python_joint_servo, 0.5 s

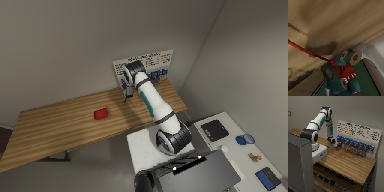R joints -14 63 99 23 -24 -10, 705 121 43, 66 0 -75, 75 0 66, 36, tips 0 28 100, 11 -3 144, 16 20 108, -15 19 106, -12 -3 145. Torso joints 875. Camera 11 165 949, 53 -19 -83, -33 -95 0
arm.servo_j([-0.245, 1.101, 1.730, 0.395, -0.422, -0.176])
arm.gripper.move(0.036)
arm.move_thumb(0.000, 0.028, 0.100)
arm.move_index(0.011, -0.003, 0.144)
arm.move_middle(0.016, 0.020, 0.108)
arm.move_ring(-0.015, 0.019, 0.106)
arm.move_little(-0.012, -0.003, 0.145)
torso.move(0.875)

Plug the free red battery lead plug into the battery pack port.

arm.servo_j([-0.246, 1.089, 1.733, 0.410, -0.414, -0.189])
arm.move_index(0.003, -0.003, 0.140)
arm.move_middle(0.016, 0.021, 0.107)
arm.move_ring(-0.015, 0.019, 0.107)
arm.move_little(-0.003, -0.002, 0.141)
